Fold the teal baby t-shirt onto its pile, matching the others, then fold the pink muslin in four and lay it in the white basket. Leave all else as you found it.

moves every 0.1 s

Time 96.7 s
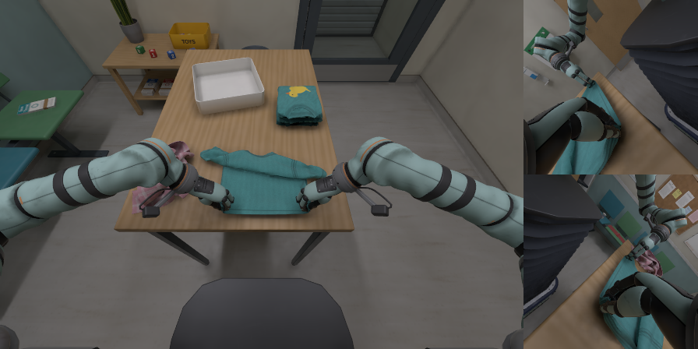C558 R531618300500600500400500501000t515539605i521551605m505549606e617581267 L472617300500600500400500500000t514459604i516446605m504451605e383577272 E500548

R499489504 L499489505
R499480509 L498480510
R498476512 L498476513
R498476513 L499475514
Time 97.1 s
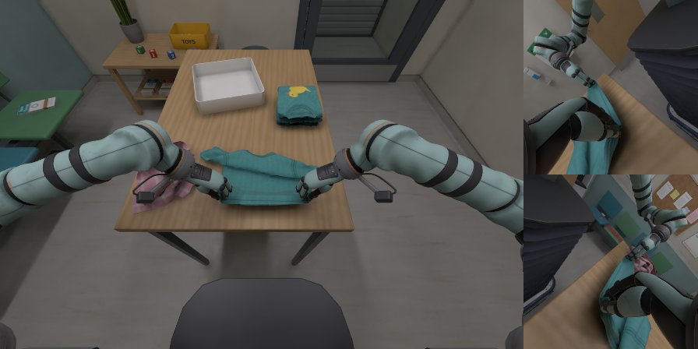C558 R530610305500600500400500501000t515539605i521551605m505549606e616577271 L472609305500600500400500500000t514459604i516446605m504451605e383573275 E500548

R498476512 L498475514
R498475512 L498476513
R498475512 L498476513
R499476512501500500500 L498475513
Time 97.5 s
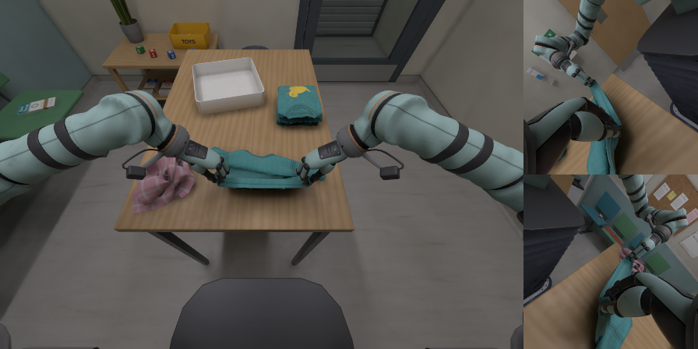C558 R529599311500600500400500501000t515539605i521551605m505549606e614570277 L471599311500600500400500500000t514459604i516446605m504451605e384566279 E500548

R499475514502502500500 L499475515501499500500
R500474516503503500500e495490510 L500474517503497500500
R500474517503504501500 L500474517503496500500
R500474517503504501500 L500474517503496500500
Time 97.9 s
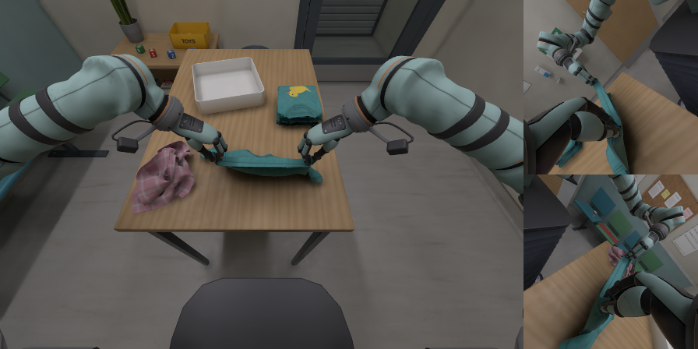C558 R529588318500600504400499506000t515540604i521551605m505548606e612565281 L471588319500600503400500496000t514459604i516446605m504451605e386560282 E500548

R500474517503504500500 L500474517504496500500
R501475517504504500500 L500474517504496499500
R501475517504504500500 L500475517503496499500
R500474517503504500500 L500475517503496500500
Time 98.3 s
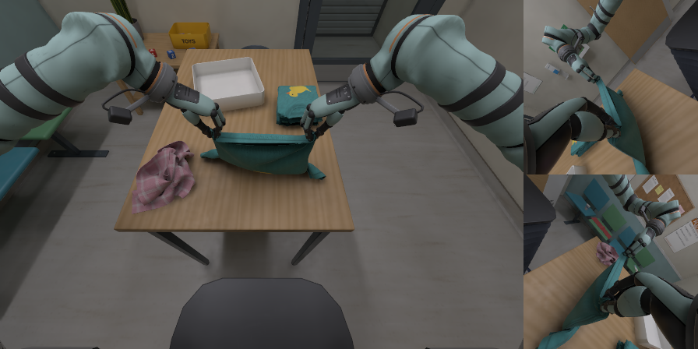C558 R529579325500600508401499511000t515540604i521551605m505548606e610558284 L471579326500600507400501491000t514459604i516447605m504452605e388554285 E500548

R500474517503504500500 L500474517504496500500
R500474518504503500500 L500474517504496500500
R500474517504503501500 L500474517503496500500
R500474517504504501500 L500474517503496499500
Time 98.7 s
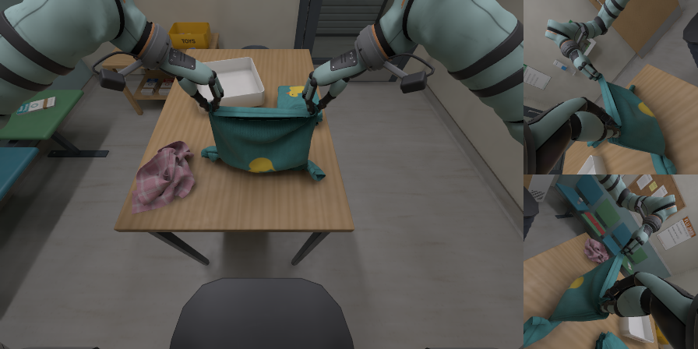C558 R529567335500599513401498517000t515541604i521551605m505548606e607552288 L471566335500599512401502484000t514459604i516447605m504452605e391548289 E500548

R501476516503504500500 L500476516504496499500
R501478514503504500500 L500478515504497500500
R500479514503504501500 L500478514503497500500
R500478514504504501500 L500478514503496499500
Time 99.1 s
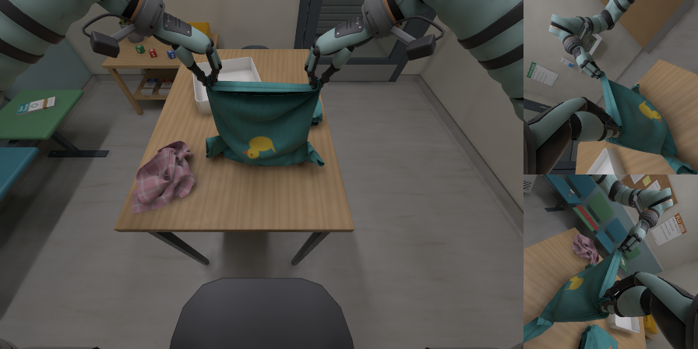C558 R529557342500599517403496522000t515541604i521551605m505548606e604547291 L471557342500599517402503480000t514459604i516447605m504452605e395543291 E500548

R500478514504504501500 L500479514503496499500
R500478514503503501500 L500479514504496499500
R500478514503503501500 L500478514504496499500
R500478513503504500500 L500478514503496500500
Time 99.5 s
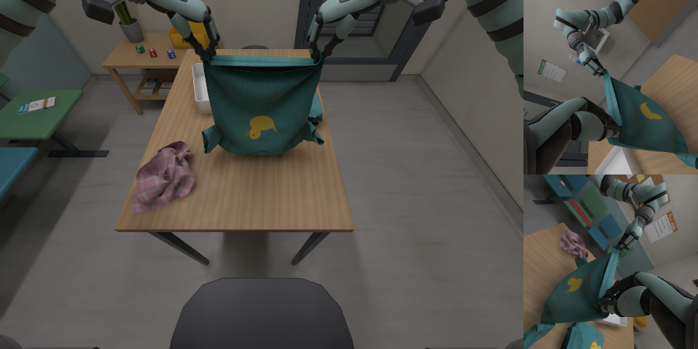C558 R529548349500598521404494527000t515541604i521551605m505548606e601542293 L471548349500598521404506474000t514459604i516447605m504452605e398539293 E500548

R500478513504504500500 L500478514503496500500
R501479514504504501500 L500479514504497499500
R501482516503503501500 L500482516504497499500
R500486518503502500500 L500485518503498500500
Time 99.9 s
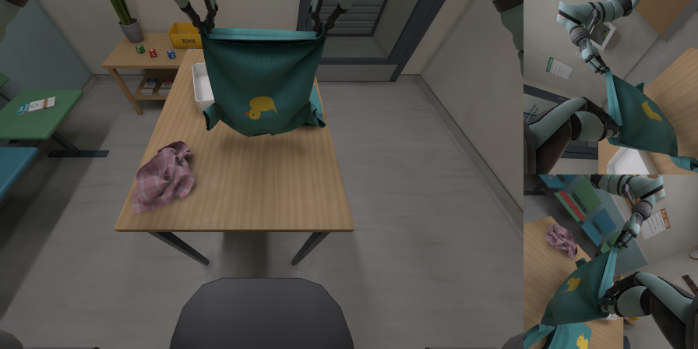C558 R529540356500597525405492532000t515541604i521551605m505548606e596537296 L471540357500597525405508470000t514459604i516447605m504452605e403534296 E500548

R500487519504501500500 L500487519503498500500
R500488519504501500500 L500488519504498499500
R500487519504502501500 L500488519504499499500
R500488517504502501500 L500488517504499500500
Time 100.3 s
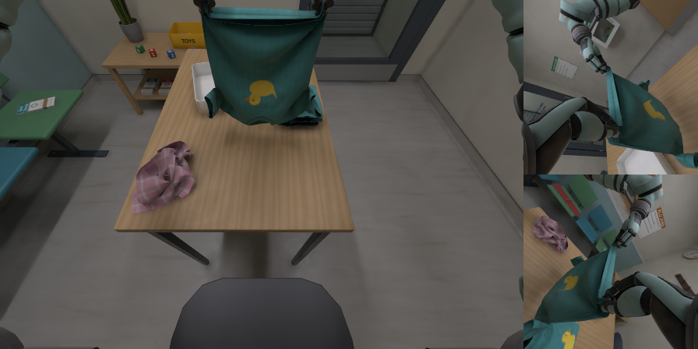C558 R529536364500596529406490533000t515541604i521551605m505548606e590535298 L471536365500596528405510469000t514459604i516447605m504452605e409532299 E500548

R500492509 L500491509
R501496502 L500496502
hold
hold
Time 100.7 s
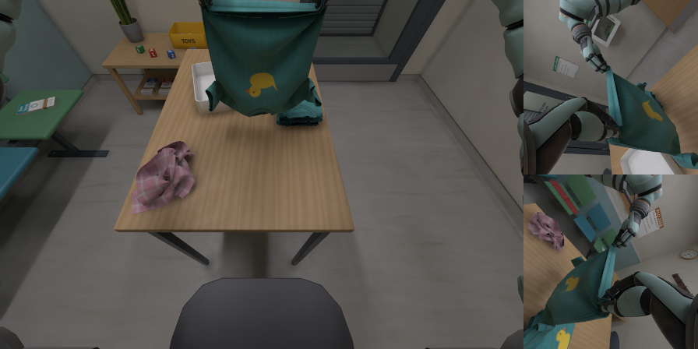C558 R530534367500595531406489533000t515541604i521551605m505548606e588534299 L471534368500595530406510468000t514459604i516447605m504452605e411531299 E500548

hold
hold
hold
hold
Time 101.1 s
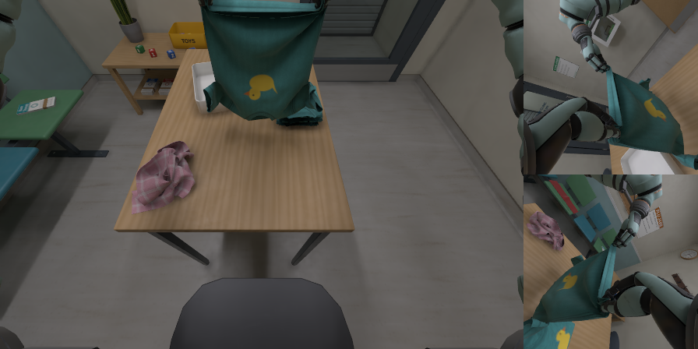C558 R530534367500595531406489533000t515541604i521551605m505548606e589534299 L471534368500595531406510468000t514459604i516447605m504452605e411531299 E500548

hold
hold
hold
hold
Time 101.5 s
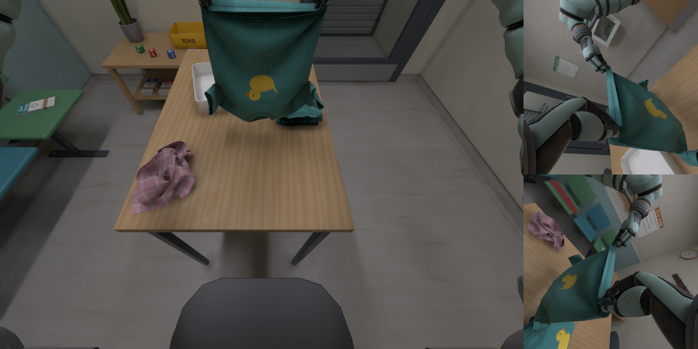C558 R530534367500595531406489533000t515541604i521551605m505548606e589534299 L471534368500595531406510468000t514459604i516447605m504452605e411531299 E500548

hold
hold
hold
hold
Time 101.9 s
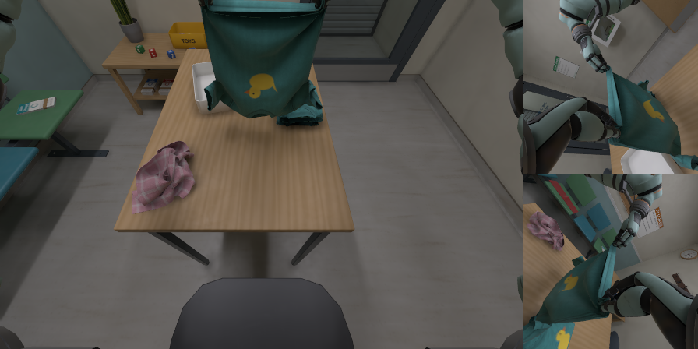C558 R530534367500595531406489533000t515541604i521551605m505548606e589534299 L471534368500595531406510468000t514459604i516447605m504452605e411531299 E500548

hold
hold
hold
hold
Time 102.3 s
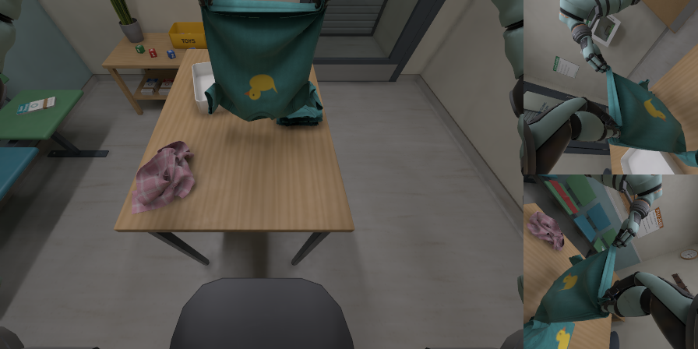C558 R530534367500595531406489533000t515541604i521551605m505548606e589534299 L471534368500595531406510468000t514459604i516447605m504452605e411531299 E500548

hold
hold
hold
hold
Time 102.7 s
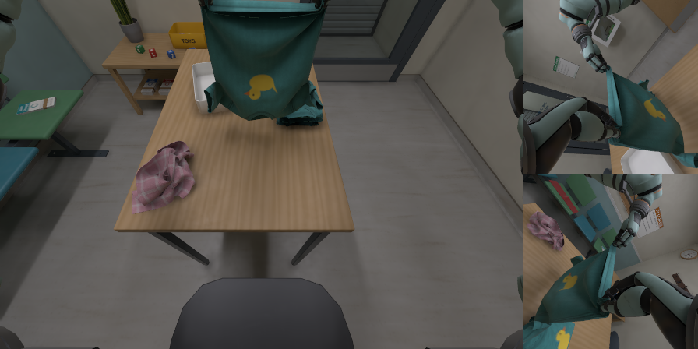C558 R530534367500595531406489533000t515541604i521551605m505548606e589534299 L471534368500595531406510468000t514459604i516447605m504452605e411531299 E500548

hold
hold
hold
hold
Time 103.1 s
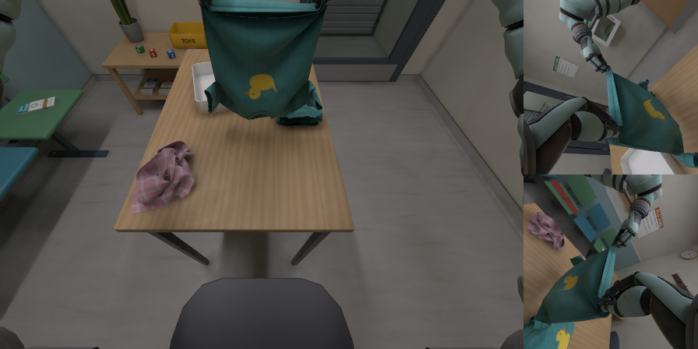C558 R530534367500595531406489533000t515541604i521551605m505548606e589534299 L471534368500595531406510468000t514459604i516447605m504452605e411531299 E500548

hold
hold
hold
hold
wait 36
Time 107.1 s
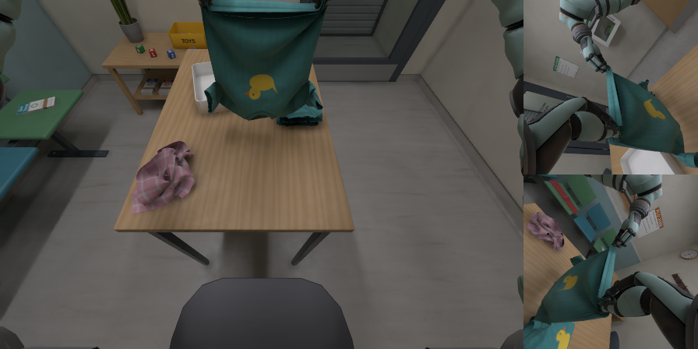C558 R530534367500595531406489533000t515541604i521551605m505548606e589534299 L471534368500595531406510468000t514459604i516447605m504452605e411531299 E500548

R500508496499499499500 L500508496499500500500
R500518494497498499500 L500517494498501500500
R500521494496498500500 L499521494497502500500
R500520493497498500500 L500521493496503501500
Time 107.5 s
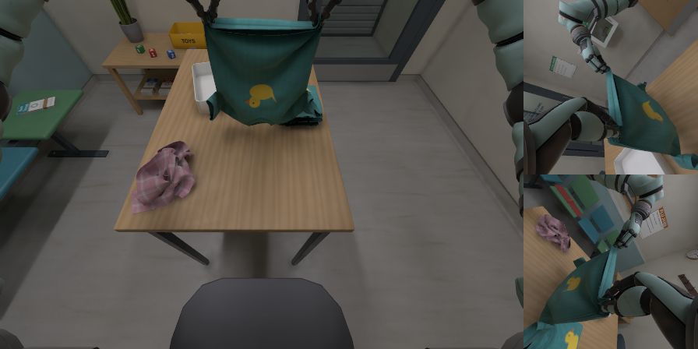C558 R529542365500596527405491531000t515541604i521551605m505548606e590537299 L471542366500596527405509470000t514459604i516447605m504452605e409535299 E500548

R500518490497498499500 L500518490496502501500
R500514488497498499500 L500514487497502501500
R500512486498498499500 L500512486498502501500
R500512486498498500500 L499512486498502500500
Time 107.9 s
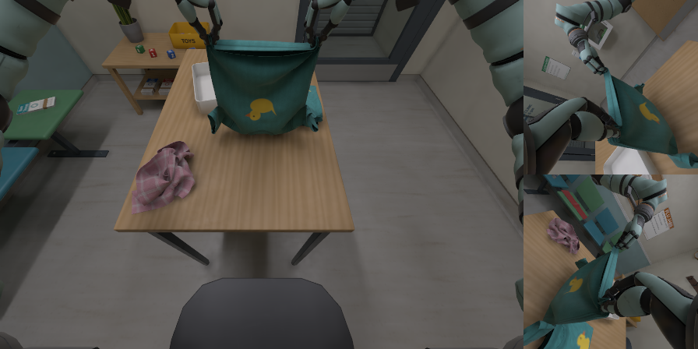C558 R529549361501597524405493529000t515541604i521551605m505548606e594542297 L471548362499597524404506472000t514459604i516447605m504452605e406539298 E500548

R500512487497497500500 L500512486498503500500
R500513487497497499500 L500513487497503501500
R500514484497497499500 L500514485497503501500
R500515482497497500500 L500515482497503500500
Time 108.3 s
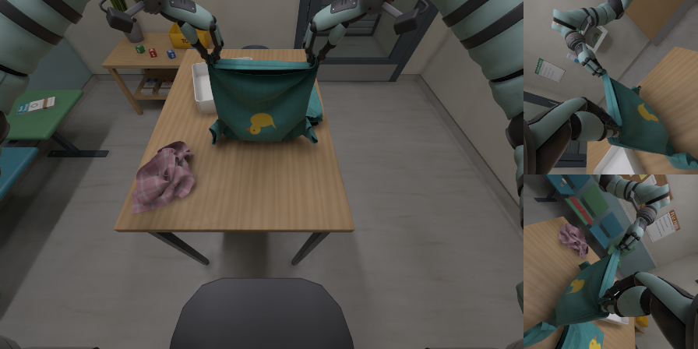C558 R529556354500598520403495525000t515541604i521551605m505548606e597545295 L471556355500598520403505477000t514459604i516447605m504452605e402542296 E500548

R500515481497497500500 L500514481497503500500
R500514481497497499500 L499515481497503501500
R500515481497497499500 L499515481497503501500
R500516481497497500500 L500515481497503500500
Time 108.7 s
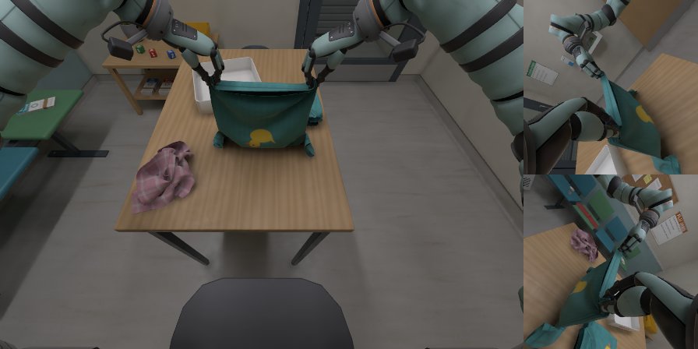C558 R529563346500599516402497521000t515541604i521551605m505548606e601549293 L471563347500599516402503481000t514459604i516447605m504452605e398546294 E500548

R500515481497497500500 L500516481497503500500
R500515482497496499500 L500516481497503501500
R500516482497496499500 L500515481497504501500
R500516481497497500500 L500515481496504500500
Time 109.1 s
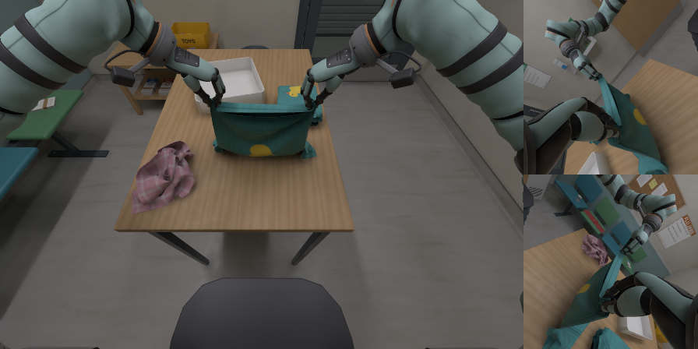C558 R529571339500599512401498516000t515541604i521551605m505548606e605553290 L471571339500599512401502486000t514459604i516447605m504452605e394550291 E500548

R500515481497497500500e505513494 L500515481497503500500
R500515482e504513494 L500515482498502500500
R500516482498498499500e505512494 L500516482498502500500
R500516482498497500500 L499516482498502501500
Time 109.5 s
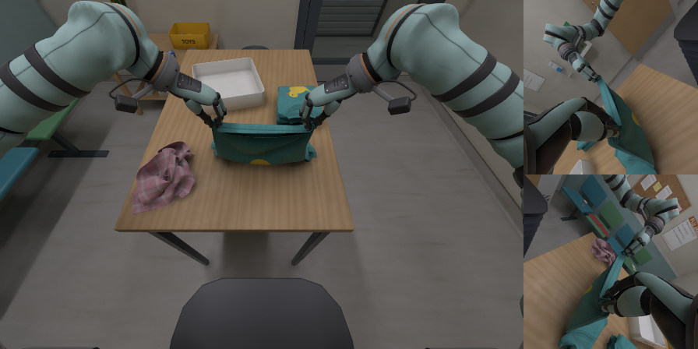C558 R529579331500600509401499512000t515541604i521551605m505548606e608558287 L471578331500600509401501489000t514459604i516447605m504452605e391554288 E500548

R500515482498497500500 L499515482498503501500
R500515482498498500500 L500515482498503500500
R500516482498498500500 L500516482498502500500
R500515482498497500500 L500515482499502500500
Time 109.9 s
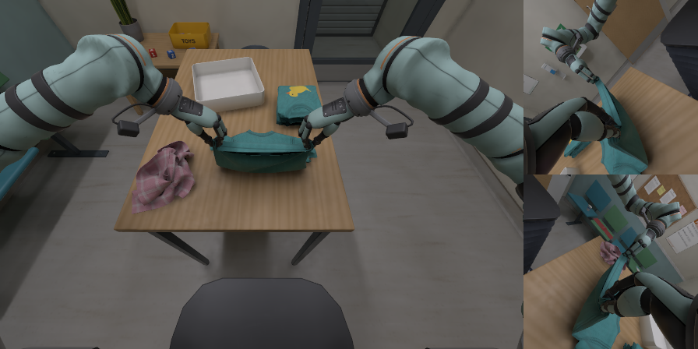C558 R529585324500600507400499509000t515541604i521551605m505548606e611563283 L471585325500600507400500492000t514459604i516447605m504452605e388558285 E500548

R500515482498497499500 L500515482498502500500
R500516482498498499500 L500516482498503500500e498513494
R500516482498498500500 L500516482498503500500e498514493
R500516482499498500500 L500515482
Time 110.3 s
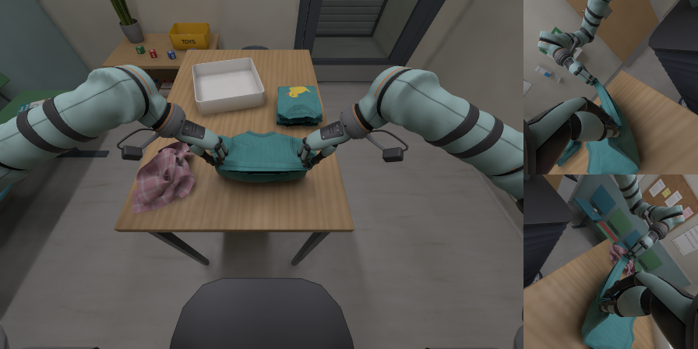C558 R529593317500600505400500506000t515541604i521551605m505548606e613567280 L471593317500600504400500496000t514459604i516447605m504452605e386563281 E500548

R500516481499498500500 L500516481499502501500
R500517481498498500500 L500518481
R500518481 L500518481498501500500
R500519481499499500500 L500518481498501500500
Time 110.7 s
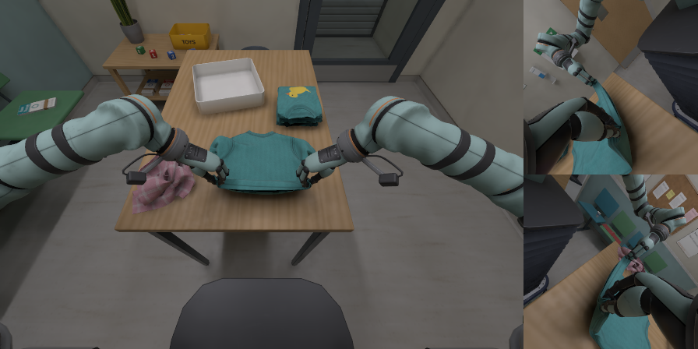C558 R529601309500600503400500504000t515541604i521551605m505548606e615571275 L471601309500600502400500498000t514459604i516447605m504452605e384567278 E500548

R500519481499499500500 L499519481499501500500
R500518481499499500500 L500519480499501500500
R500518480499498500500 L500518481499502500500
R500518481 L500517482
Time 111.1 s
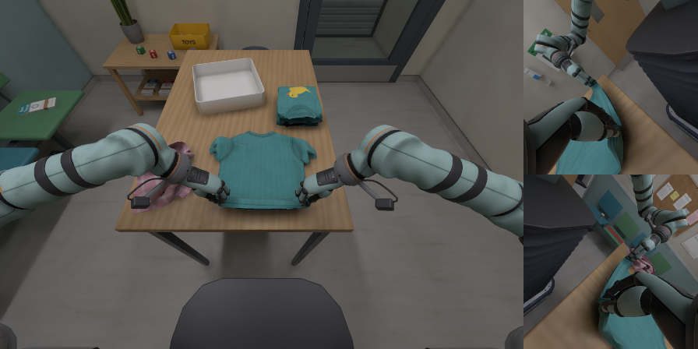C558 R529611300500600501400500501000t515541604i521551605m505548606e617577270 L471611301500600501400500500000t514459604i516447605m504452605e382572273 E500548

R500516486499499500500e499514491 L500515486499501500500
R500513491 L500513490
R500512493 L500512492
R500510493 L500511493
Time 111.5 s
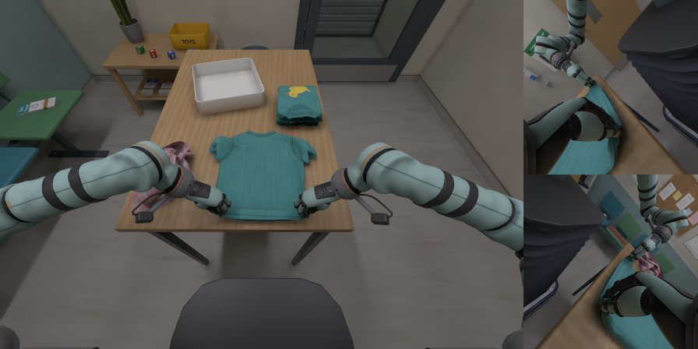C558 R529617296500600501400500501000t515541604i521551605m505548606e617581266 L471616297500600500400500501000t514459604i516447605m504452605e381576270 E500548

R500505495 L500506495
hold
R500499499
hold
R500499499 L499499499
R500501499 L499501499
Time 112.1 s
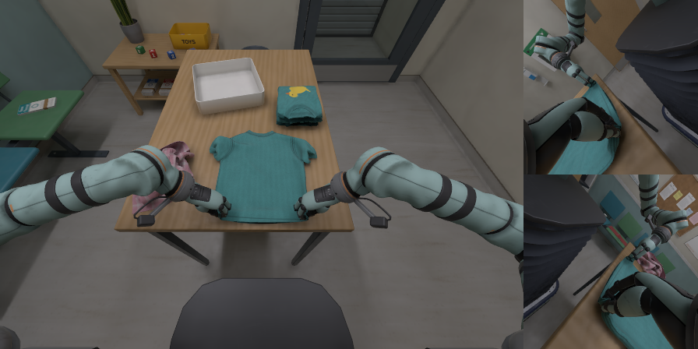C558 R529619295500600501400500501000t515541604i521551605m505548606e617582265 L471618296500600500400500501000t514459604i516447605m504452605e381577269 E500548

R500503499 L500503499
R501504499 L500505499
R501504499 L499504499
R500503499 L499502499
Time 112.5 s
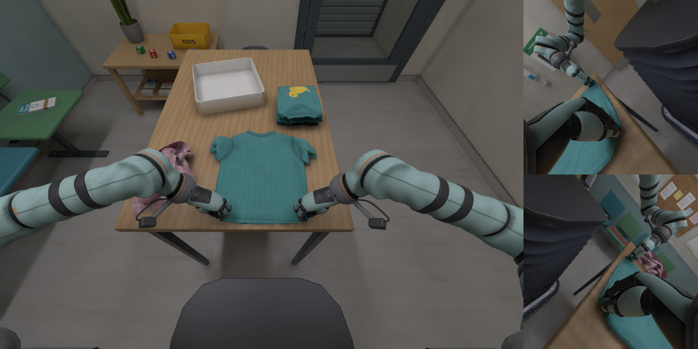C558 R529621295500600500400500501000t515541604i521551605m505548606e617584264 L471620296500600500400500501000t514459604i516447605m504452605e381578268 E500548

R500500499
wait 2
Rt503532480i495480490m499487493
Rt501520489i496487494m499493496 Lt502480489i501517493m500505497
Rt499495499i497500499m499506499 Lt499505499i501502499m499493500
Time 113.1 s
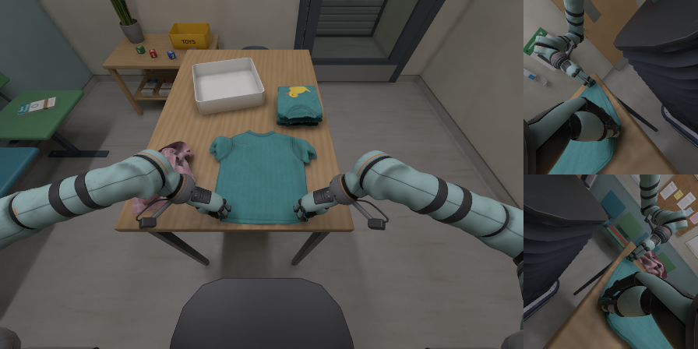C558 R529621295500600501400500501000t515542604i522551605m504548605e617584264 L471621296500600500400500501000t514459604i516446605m504452605e381579268 E500548

Rt498476501i497511501m499513500 Lt498523501i501492500m499486501
Rt499476501i498513501m500516500 Lt498523500i501489500m499484501
Rt499476500i498513500 Lt498525499i501489500m500490500
R500499499t500489500i499505500m500505500 Lt500512499i500495500m500496500
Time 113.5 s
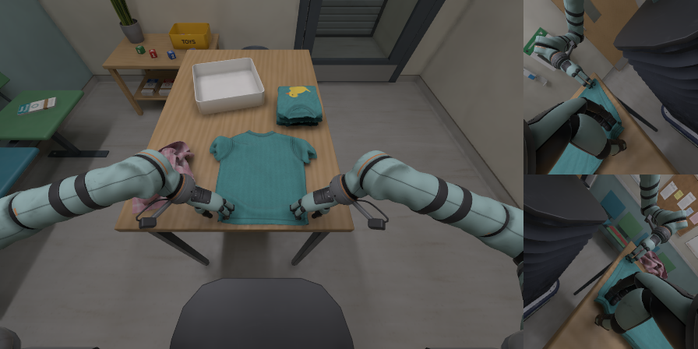C558 R529621295500600501400500501031t513519605i518563605m504562605e617584264 L471621296500600500400500501031t513480604i518437605m503437605e381579268 E500548

Rt500496500 Lt500504500i500499500
Ri500499500 Li500501500
hold
hold
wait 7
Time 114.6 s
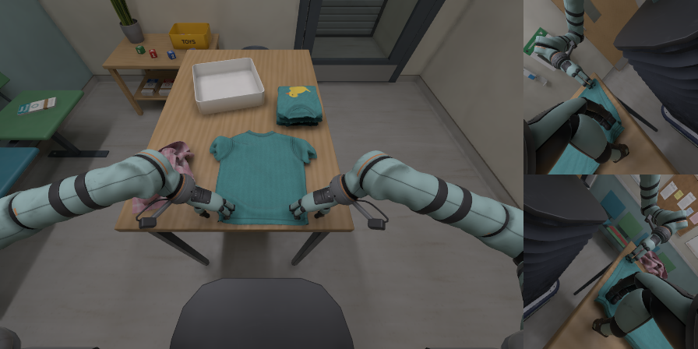C558 R529621295500600501400500501036t513515605i517563605m504564605e617584264 L471621296500600500400500501035t513485604i518437605m503437605e381579268 E500548

R501492499t500497500i500503500m500503500 L500492500t500503500i500497500m500497500
R501486499 L500486500
R500484499 L499483500t500503500
R500483499 L499484499
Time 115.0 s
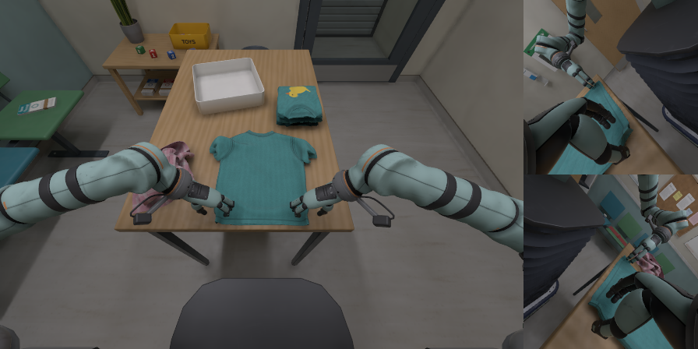C558 R529616295500600501400500501041t513513605i517566605m504566605e617581265 L470615296500600500400500501041t513487604i518434605m503434605e381576269 E500548

R501483499 L499484500
R500484499 L498484503
R495488498 L494485517500498500500
R490491498 L490487532500497500500e502494507
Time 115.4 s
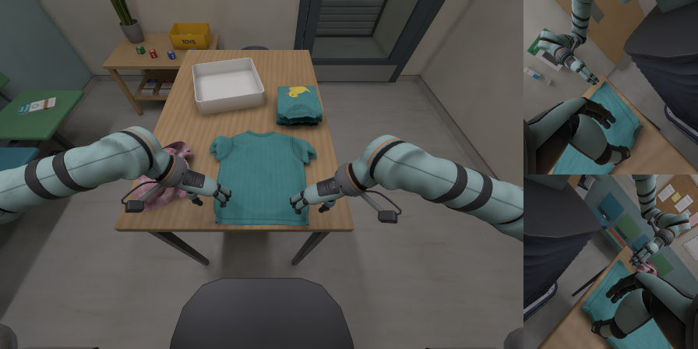C558 R528610295500600501400500501041t513513605i517566605m504567605e618577268 L468609301500600500400500499041t513488604i518434605m503434605e380571271 E500548

R487492497 L487488539500496500500e504496508
R486492497 L486489540500496500500
R487492496 L487489540500496500500
R487492496 L487488540501496500500
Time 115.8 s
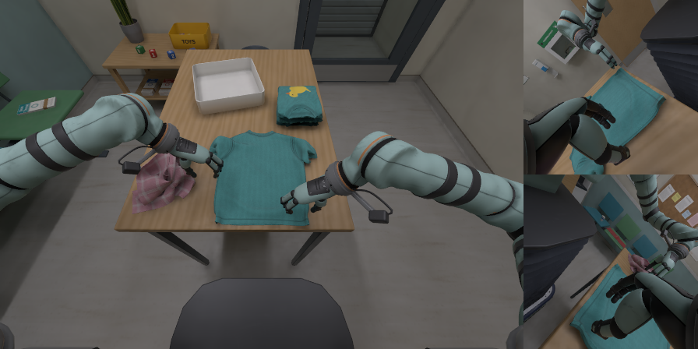C558 R522607294500600501400500501041t513513605i517566605m504567605e614577273 L463605319500600499400500493041t513488604i518434605m503434605e382568275 E500548

R487492496 L487488539501496500500
R487492496 L487488539501496500500
R487492497e488503511 L487488539501496501500
R487492497 L486488540501496501500
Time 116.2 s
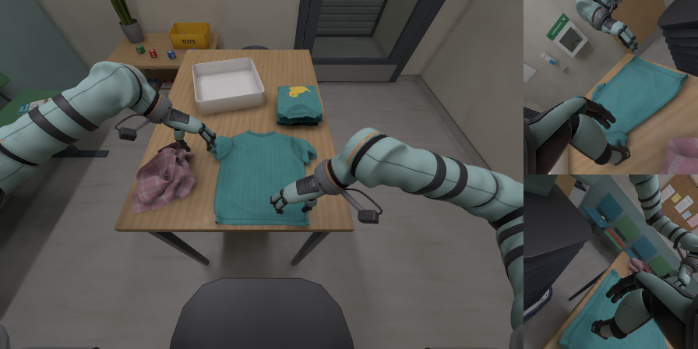C558 R517605293500600501400500501041t513513605i517566605m504567605e609577279 L458601335500600499401500488041t513488604i518434605m503434605e386566281 E500548

R487492497 L487488540501496500500
R488493497 L488489536501496500500
R493495497 L493493522501497501500
L498496507
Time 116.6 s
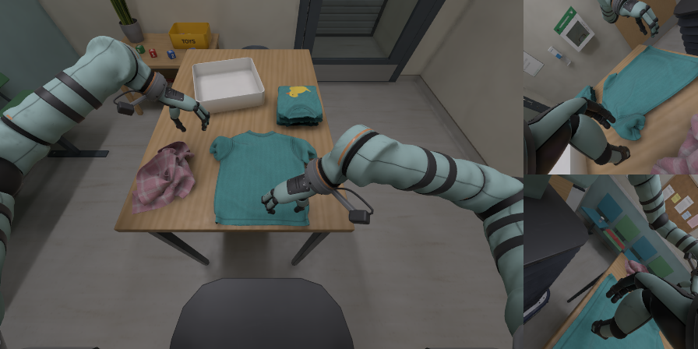C558 R512602292500600501400500501041t513513605i517566605m504567605e605577282 L453597349500600499401500483041t513488604i518434605m503434605e392563287 E500548

hold
hold
hold
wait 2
R501499499 L500499499
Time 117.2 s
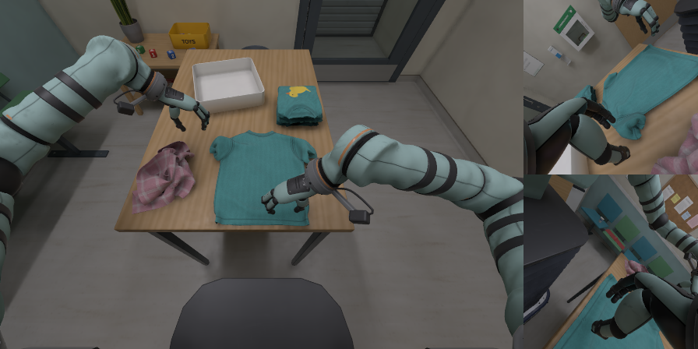C558 R512602292500600500400500501041t513513605i517566605m504567605e605577283 L453597350500600500401500483041t513488604i518434605m503434605e392563287 E500548

R501499499
L501499499
hold
hold
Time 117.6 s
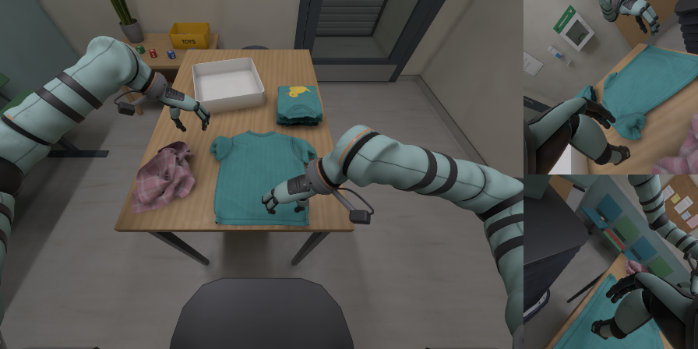C558 R512602292500600501400500501041t513513605i517566605m504567605e605577282 L453597350500600500401500483041t513488604i518434605m503434605e392563287 E500548

R492501500m500499500 L501501499500493500500t500498500m500501500
R484502500 L502503499500486500500t500491499i500505499m500503499
R481502500 L502505500500483500500t500497500i500502500m500502500
R481502500 L503505500500483499500t500494500i500504500m500502500
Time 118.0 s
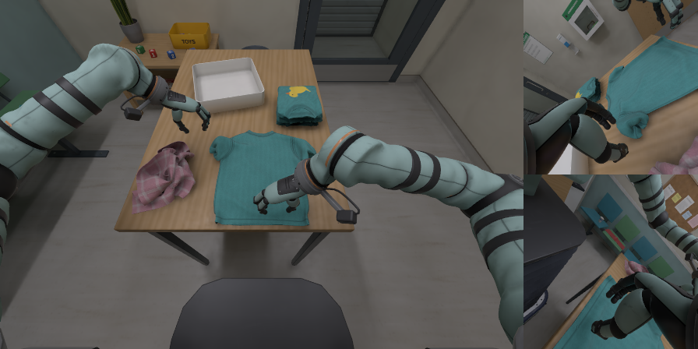C558 R507604292500600500400500501041t513512605i517566605m504566605e600578286 L454599350499600500406499466034t513482604i518437605m503436605e390564285 E500548

R481503500t500501500 L503504500501483500500t501487497i499508499m500505499
R482503500 L503504500501483500500t500499500i500501500m500501500
R482502500e481508507 L504505500500483500500t500505500
R482502500e480508506 L503505499500483500500m500499501
